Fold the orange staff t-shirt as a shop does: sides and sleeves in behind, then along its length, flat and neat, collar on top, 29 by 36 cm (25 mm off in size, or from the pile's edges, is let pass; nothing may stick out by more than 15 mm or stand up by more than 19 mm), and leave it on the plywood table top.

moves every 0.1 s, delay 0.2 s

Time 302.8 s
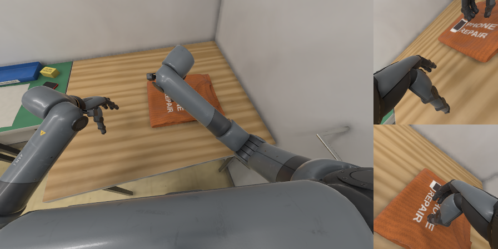C560 R487619359497599483480516597043t517517624i526577625m506577625r485577621e554607290 L425620329507599492497492400096t517513622i529394623m506393624r482393621e391595228

R522498485t500484499i502516500m500517500r498517500
R524498484498500499500t500486498i501513499m500514500r499515500
R526498483498500499500i501508498
R527498482498500498500
R528498482498499498500
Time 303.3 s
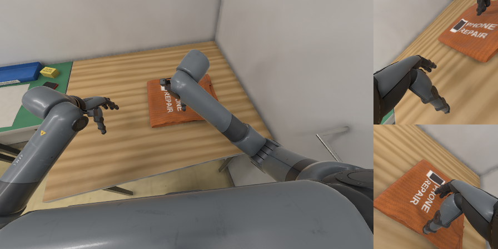C560 R499619351499598481481519596095t517492623i529603625m506603625r482603622e566609286 L425620329507599491497492400096t517513622i529394623m506393624r482393621e391595227

R527498482498499498500
R527499482497500498500m500501500
R527499482
R526498483498500498500
R525498484498500498500
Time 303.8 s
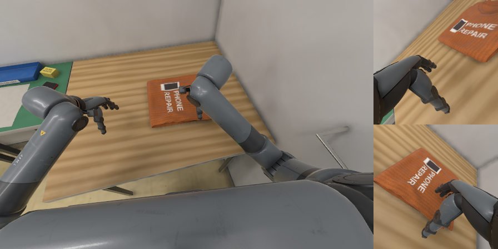C560 R514618341502597477481523595096t517487622i529606623m506607625r482607621e575612277 L425620329507599491497492400096t517513622i529394623m506393624r482393621e391595228

R523499484498500499500
R522499485498500499500
R520498487498499498500
R518499489
R514499491499500499500
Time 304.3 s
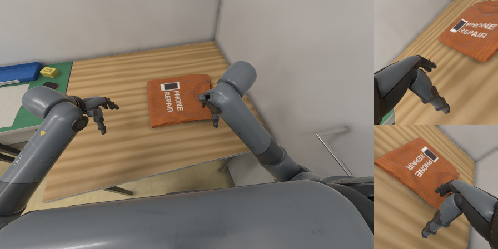C560 R527617331503597474481526595096t517487622i529606623m506607625r482607621e583613267 L425620329507599491497492400096t517513622i529394623m506393624r482393621e391595228

R507499495
R502500499
hold
R500500500
hold
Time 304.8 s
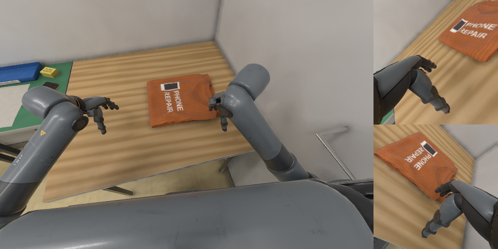C560 R533616328505596473481527594096t517487622i529606623m506607625r482607621e586613263 L425620329507599492497492400096t517513622i529394623m506393624r482393621e391595228

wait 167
R496498503501500501500
R491496506
R487494509501501502500
R485494510502501502500
R483493511502500502500
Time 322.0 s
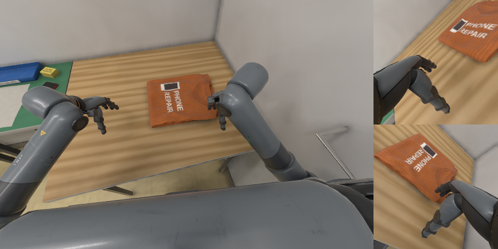C560 R531615329504596474481526595096t517487622i529606623m506607625r482607621e585613265 L425620329507599492497492400096t517513622i529394623m506393624r482393621e391595228

R482492511502500503500
R481491512503501503500
R480491513503501503500
R479491514503501503500
R479491514503501503500
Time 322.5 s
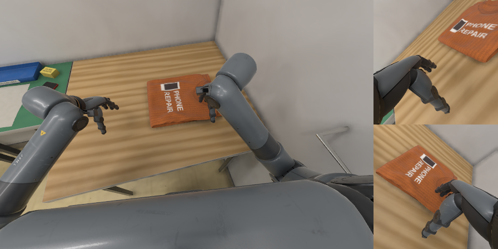C560 R522611335500597478481522596096t517487622i529606623m506607625r482607621e579613273 L425620329507599492497492400096t517513622i529394623m506393624r482393621e391595228

R480492513502501503500
R480492513502501503500
R481492512503501503500
R482492512503500503500
R484492511502500503500
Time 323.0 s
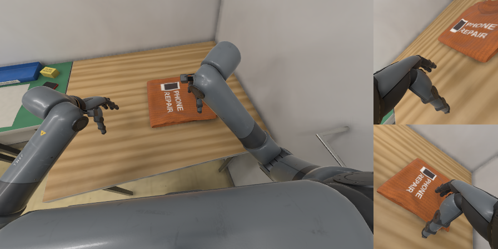C560 R510607343494598482482517597096t517487622i529606623m506607625r482607621e571611281 L425620329507599492497492400096t517513622i529394623m506393624r482393621e391595227

R485493510502501503500
R487494509502501502500
R489495507
R494497504501500501500
R498499501
